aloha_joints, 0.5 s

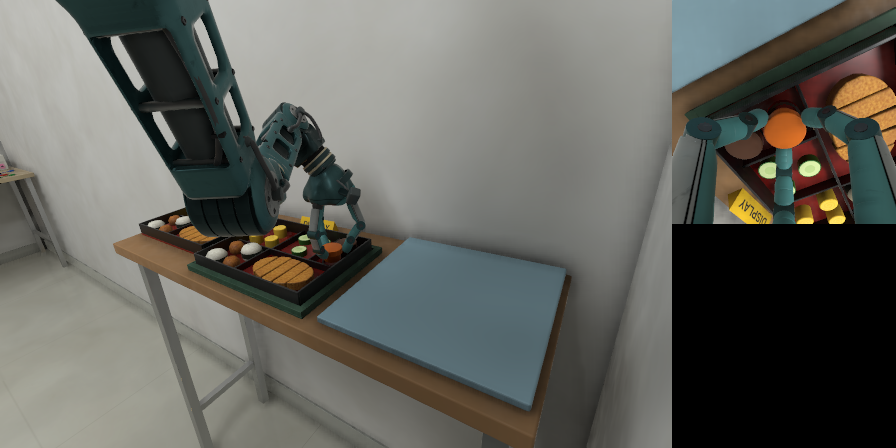R joints -32 18 89 -39 -104 -107, 442 149 44, -8 -1 -100, -59 80 4, 40, tips 0 -27 152, 25 14 153, -25 14 152. Torso joints 778. Base. Camera -25 -260 345, 71 60 -38, 61 -78 -9
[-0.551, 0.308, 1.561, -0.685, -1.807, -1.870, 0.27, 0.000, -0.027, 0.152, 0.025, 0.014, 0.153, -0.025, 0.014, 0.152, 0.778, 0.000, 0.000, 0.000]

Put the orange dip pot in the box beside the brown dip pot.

[-0.553, 0.300, 1.530, -0.680, -1.778, -1.844, 0.17, 0.000, -0.023, 0.151, 0.019, 0.011, 0.151, -0.021, 0.012, 0.151, 0.778, 0.000, 0.000, 0.000]
